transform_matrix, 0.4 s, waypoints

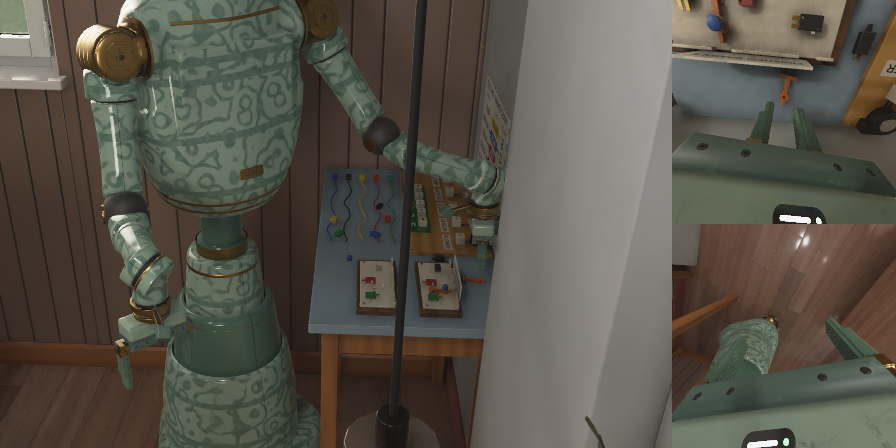R 372 -359 62, 0 0 -100, 0 -100 0, 110. L 462 417 57, 5 4 -100, -66 75 0, 28. Base. Camera 1459 -831 972, -69 56 -47, 62 78 2
right matrix: 1.000 0.000 0.000 0.372 0.000 -1.000 0.000 -0.359 0.000 0.000 -1.000 0.062; gripper: 0.110
left matrix: -0.750 -0.659 0.047 0.462 -0.658 0.752 0.038 0.417 -0.061 -0.002 -0.998 0.057; gripper: 0.028
base: 0.000 0.000 0.000

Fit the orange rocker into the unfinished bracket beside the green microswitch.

right matrix: 1.000 0.000 0.000 0.372 0.000 -1.000 0.001 -0.360 0.000 -0.001 -1.000 0.062
left matrix: -0.745 -0.665 0.054 0.461 -0.664 0.747 0.043 0.413 -0.069 -0.004 -0.998 0.009
